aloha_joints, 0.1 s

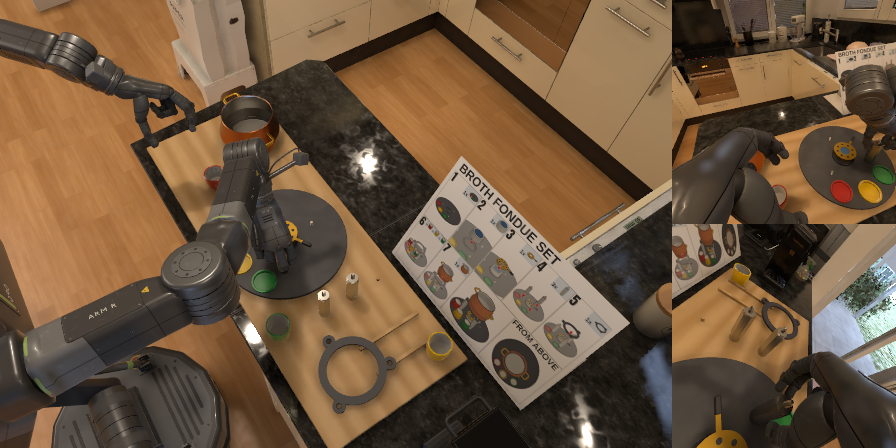R joints 92 7 -107 63 84 -110 155, 520 -117 100, 0 0 -100, -18 -98 0, 35, tips 15 21 124, 24 71 125, 6 72 125, -10 40 65, -22 39 60. L joints 106 68 -99 124 78 -48 74, 442 170 246, 0 -53 -85, -100 0 0, 66, tips 15 -7 125, 24 -87 126, 6 -87 125, -10 -40 66, -22 -39 59. Torso joints 388. Base. Camera 310 -640 1074, 30 45 -84, 84 -55 0
[1.850, 1.191, -1.733, 2.158, 1.360, -0.830, 1.285, 0.68, 0.015, -0.007, 0.125, 0.024, -0.087, 0.126, 0.006, -0.087, 0.125, -0.010, -0.040, 0.066, -0.022, -0.039, 0.059, 1.607, 0.117, -1.866, 1.102, 1.469, -1.918, 2.697, 0.37, 0.015, 0.021, 0.124, 0.024, 0.071, 0.125, 0.006, 0.072, 0.125, -0.010, 0.040, 0.065, -0.022, 0.039, 0.060, 0.388, 0.000, 0.000, 0.000]

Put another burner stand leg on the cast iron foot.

[1.846, 1.183, -1.736, 2.158, 1.350, -0.826, 1.284, 0.69, 0.015, -0.006, 0.125, 0.024, -0.088, 0.126, 0.006, -0.087, 0.125, -0.010, -0.040, 0.066, -0.021, -0.039, 0.059, 1.616, 0.121, -1.869, 1.110, 1.478, -1.920, 2.699, 0.37, 0.015, 0.021, 0.124, 0.024, 0.072, 0.125, 0.006, 0.071, 0.125, -0.010, 0.040, 0.066, -0.021, 0.039, 0.060, 0.389, 0.000, 0.000, 0.000]
